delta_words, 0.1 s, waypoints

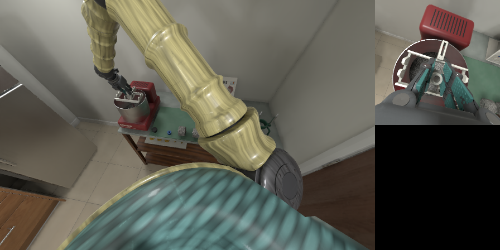R -417 541 724, 6 90 43, 99 0 -13, 21. Base. Head -39 52. Camera 841, 0 79 61, 100 0 0

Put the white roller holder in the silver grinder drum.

R down 8 close 20 B500500500 E503499
